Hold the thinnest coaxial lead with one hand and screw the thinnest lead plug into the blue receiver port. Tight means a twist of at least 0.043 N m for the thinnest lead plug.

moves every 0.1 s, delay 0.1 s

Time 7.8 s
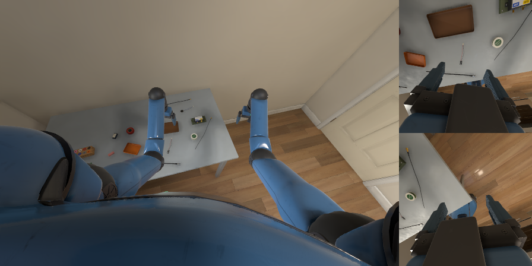C559 R568678379500600500599500484094e559630300 L443677378500600500599500484094e445641301

hold
B501499504
B505496515
R500500500 L500500500 B509492529
B514489541
B518486552
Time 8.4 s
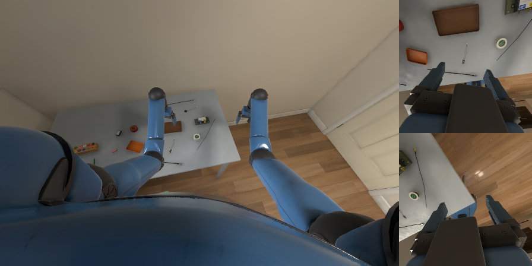C559 R569678379500600500599500484094e560630300 L444676378500600500599500484094e446641302

B521483562
B523482568
B524482571
B524482572
B522482569
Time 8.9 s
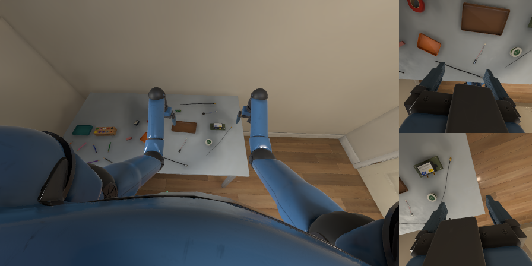C559 R568678379500600500599500484094e559629297 L443677378500600500599500484094e445641302

B521484563
B518486554
B514489544
B510492530
B505496516
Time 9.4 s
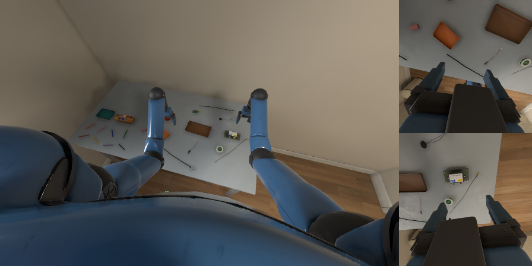C559 R568679379500600500599500484094e559629298 L443677377500600500599500484094e445641301

hold
hold
hold
hold
hold
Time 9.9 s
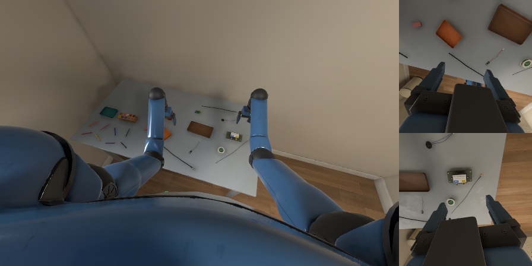C559 R569678379500600500599500484094e559630301 L444676378500600500599500484094e445641302

hold
hold
hold
hold
R502500499500503500460 L513500496502502499460
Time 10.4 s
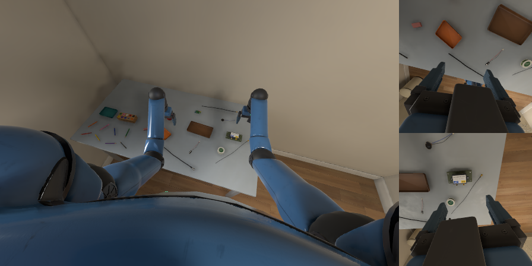C559 R568678379500600500599500484094e559630300 L443677378500600500599500484094e445641301

R505501499500506500460 L529502494503505498460
R508502499499508501460 L541503492504508497460
R510503498499510501500 L549503491505509497500
R510503499499510501500 L553503490506509496500
R509503498499510500460 L553503489506510496460
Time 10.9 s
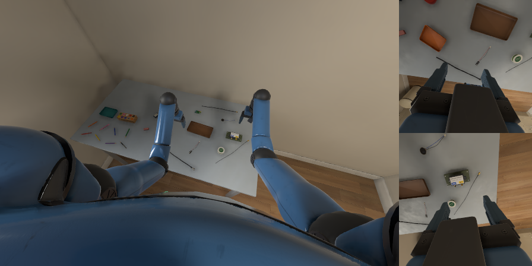C559 R572680378499600499595501470074e560629300 L463678374504600507596498472074e450644295

R508502498499510500460 L552503490506510496460
R508502498499511501472 L552503490506510496469
R509502499499511501500 L552503490506510495500
R509503499499510500500 L552503489506509495500
R509503499500510500500 L553503489506509496500
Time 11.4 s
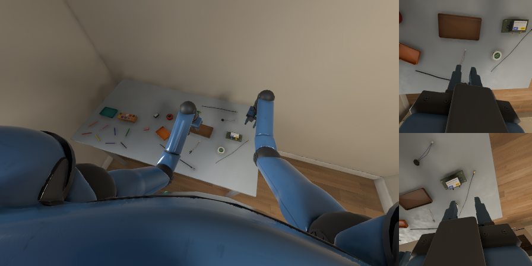C559 R577681378497600497587501451036e563628301 L493680369514598517588495454022e456646288

R509503498499510501500 L553503490506510496500
R509503498499511501500 L552502490506510496500
R509503499499511500500 L552502489506510496500
R509503499499510500500 L552503489505510496500
R509502499499510501500 L552503490505509495500
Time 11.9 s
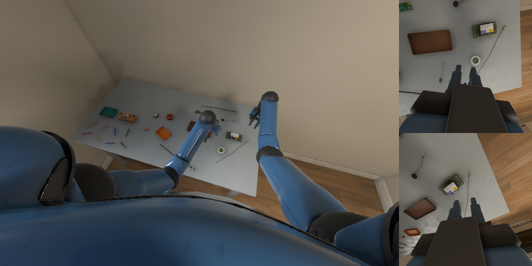C559 R582683377496600496576500435026e566627302 L522682363524594524578496437022e463646285

R509502499499511501500 L553502490506509495500
R509503499499511500500 L553502489506510496500
R509503498500510500500 L553502489506510496500
R509503498500510501500 L551502490506509496500
R507502498499508501500 L541502492505508497500
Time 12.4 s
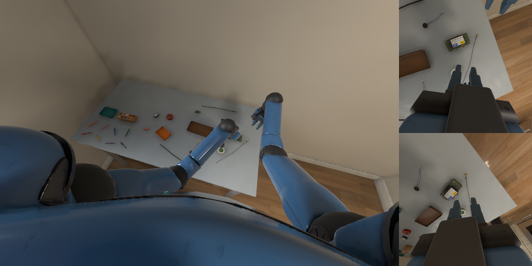C559 R587685377494600496561500421026e569626302 L551683357536589529565498424022e472643286

R505501499499506500500 L529500494504506497500
L514500497
hold
hold
L500499500
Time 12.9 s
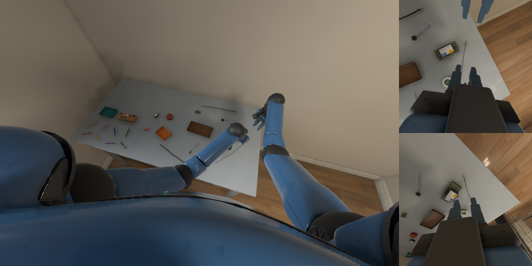C559 R589685376493600495555500416026e570625303 L562684355540586530560500420022e477641286

R500500500 L500500500
R501503500e500503500 L500503500e500503500
R500508500e500509500 L500509500e500509500
R500515500e500515500 L500515500e500515500
R500520500e500519500 L500520500e500519500
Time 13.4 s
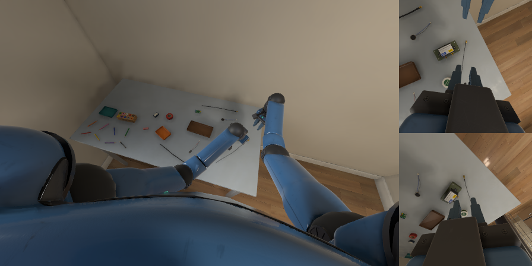C559 R589685377493600495555500417026e570624303 L562684356540586530560500420022e477640287

R500524500e500520500 L500524500e500520500
R500523500e500520500 L500523500e500520500
R500521500e500520500 L500521500e500520500
R500519500e500520500 L500519499e500520500
R500519500e500520500 L500519499e500520500
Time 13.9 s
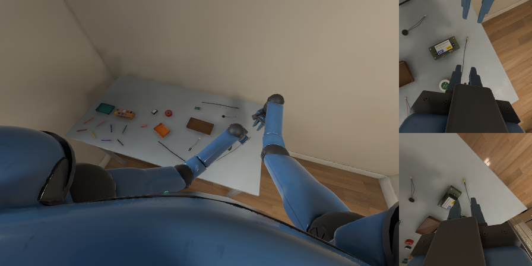C559 R589687377493600495555500417026e570624303 L562686355540586530560500420022e477640286

R499520500e500520500 L499520500e500520500
R499520499e500520500 L499520500e500520500
R500518499e500520499 L500518500e500519500
R500518500e500519500 L500518500e500519500
R500518500e500519500 L500518500e500519500
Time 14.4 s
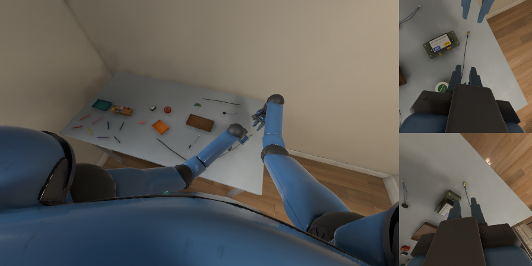C559 R589687376493600495555500417026e570624303 L562686355540586530560500420022e477640286

R500519500e500520500 L500519500e500520500
R500519500e500521500 L500519500e500520500
R500520500e500520500 L500520500e500520500
R500519500e500520500 L500519500e500520500
R500515500e500521500 L500516499e500520500
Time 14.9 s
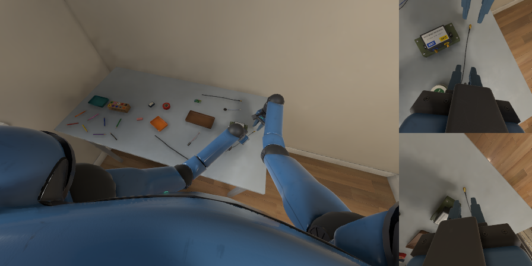C559 R589687377493600495555500417026e570624303 L562686356540586530560500420022e477640286

R500510500e500517500 L500510499e500516500
hold
hold
hold
hold
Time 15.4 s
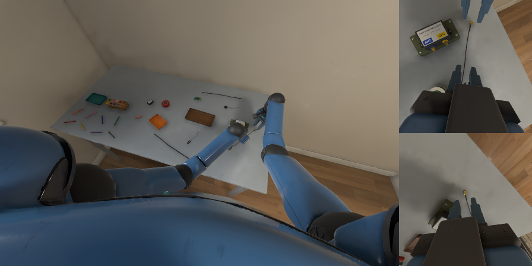C559 R589685377493600495555500417026e570625303 L562684355540586530560500420022e478641286

hold
R500514499500500500496 L500515501500500500496
R500527499500499500500 L500527501500499500500
R500525499 L499524500
R500515500 L500515500
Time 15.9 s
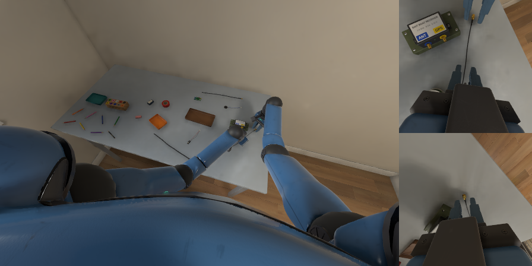C559 R589693376493600495556500417022e570625303 L562691356540587530561500420022e478641286

R500509500 L500510500
R500506500 L500506499
hold
L500504499499500501500
hold
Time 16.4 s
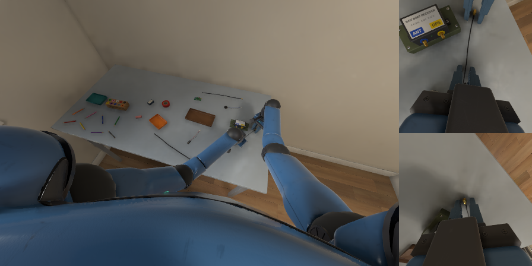C559 R589696377493600495556500417022e571624305 L562694356540586531561500420017e478641287

hold
R500504499500500501478 L499504499499500500483
hold
hold
hold
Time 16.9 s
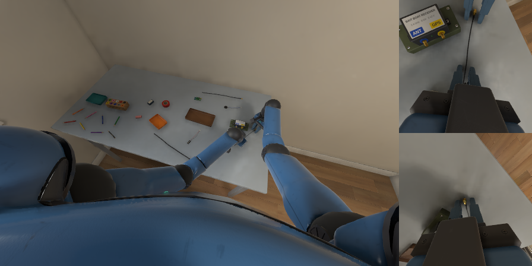C559 R589696377493600495556500417020e571624304 L562694356540586531561500421009e478641287

L501504499499500501500
hold
hold
hold
R499496500 L501496499
R498489500 L501488499
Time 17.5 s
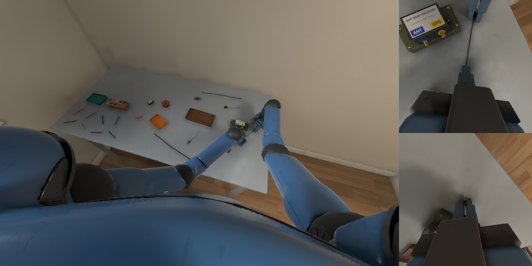C559 R589696377493600496556500417008e571624304 L562694356540587531561500421000e478641287

R495483499500496500500 L499480496498497497500
R491481496500492500500 L495476490496493494500
R485482493500489500500 L493476486494490492500
R482486492499487500500 L493480484493488490500
R482492493499485500500 L494488484493487489500
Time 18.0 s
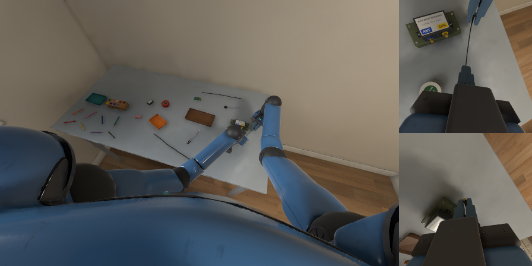C559 R585688375493600495564501424008e568628301 L560684352543585529568491427000e474643283

R483498493500485500500 L494495484492487489500
R483500493500485500500 L494499484492487489500
R482501493500486500500 L495502485493487489500
R482501493500486500500 L495504485493487489500
R481503493500485500500 L494505485492487489500
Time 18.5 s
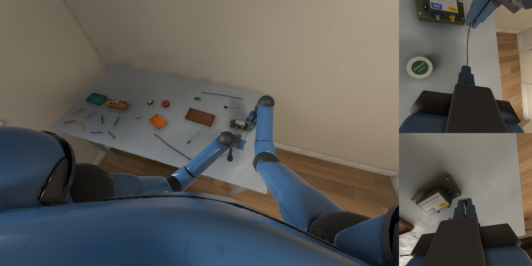C559 R575686371495600493583500445008e563632296 L557681343553579530579466449000e465648275

R482503494500485500500 L494507485492487490500
R483503494499486500500 L496508487493488490500
R486502495500489500500 L497508490495490491500
R490502496500492501500 L498505493496493494500
R495501498500496501500 L499502496498497497500
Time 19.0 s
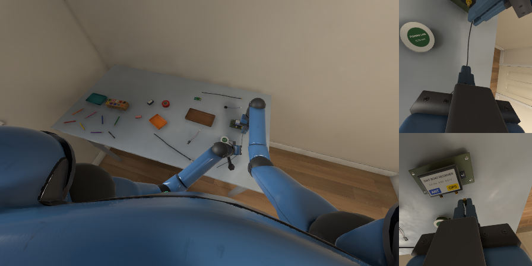C559 R565687367497600492595500470008e558635293 L554685335561572534579444475000e455650267

hold
R500500500
L500500500
hold
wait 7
R496503501499499496500 L496503501
